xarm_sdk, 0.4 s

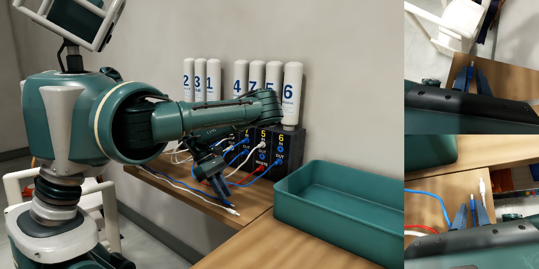R 361 -219 815, 7 -60 -80, -100 -9 -1, 22. L 364 249 818, 0 60 -80, 100 0 0, 22. Base. Camera -292 -740 1273, 69 66 -29, 69 -73 -1
right.set_servo_cartesian([361.0, -218.9, 815.1, -179.1, -37.2, -85.1])
right.set_gripper_position(173)
left.set_servo_cartesian([364.3, 249.5, 817.7, -179.8, -37.1, 89.9])
left.set_gripper_position(171)
base.move(0.0, 0.0, 0.0)

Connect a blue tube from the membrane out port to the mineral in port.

right.set_servo_cartesian([360.4, -219.5, 811.9, -179.1, -37.1, -85.0])
left.set_servo_cartesian([364.7, 248.0, 813.8, -179.8, -37.0, 89.9])
base.move(-0.1, -0.1, 0.0)
